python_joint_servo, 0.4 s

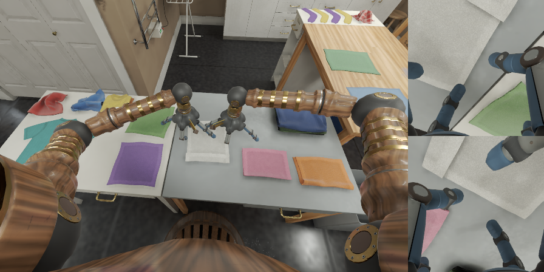R joints 35 76 -109 106 70 -76 87, 600 -86 904, 1 -1 -100, 98 -20 1, 60, tips 0 -40 179, 143 0 160, 0 39 179, -146 0 157. L joints 46 57 -96 108 57 -95 50, 602 137 904, 1 0 -100, -98 21 -1, 60, tips 0 40 179, 145 0 159, 0 -40 179, -146 0 157. Torso joints 443. Base. Head 5 58. Camera 107 6 1673, 52 5 -85, 9 -100 0
right.servo_j([0.619, 1.329, -1.902, 1.852, 1.224, -1.333, 1.514])
right.gripper.move(0.060)
right.move_thumb(0.000, -0.040, 0.179)
right.move_index(0.143, 0.000, 0.160)
right.move_middle(0.000, 0.039, 0.179)
right.move_ring(-0.146, 0.000, 0.157)
left.servo_j([0.811, 1.003, -1.671, 1.883, 0.991, -1.651, 0.869])
left.gripper.move(0.060)
left.move_thumb(0.000, 0.040, 0.179)
left.move_index(0.145, 0.000, 0.159)
left.move_middle(0.000, -0.040, 0.179)
left.move_ring(-0.146, 0.000, 0.157)
torso.move(0.443)
base.move(0.000, 0.000, 0.000)
head.move(0.087, 1.013)

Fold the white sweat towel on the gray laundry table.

right.servo_j([0.609, 1.337, -1.898, 1.827, 1.235, -1.325, 1.498])
right.move_thumb(0.000, -0.039, 0.179)
right.move_index(0.147, 0.000, 0.157)
right.move_middle(0.000, 0.040, 0.179)
left.servo_j([0.786, 1.011, -1.652, 1.849, 0.999, -1.654, 0.864])
left.move_index(0.146, 0.000, 0.158)
torso.move(0.442)
base.move(0.000, 0.000, 0.001)
head.move(0.085, 1.013)
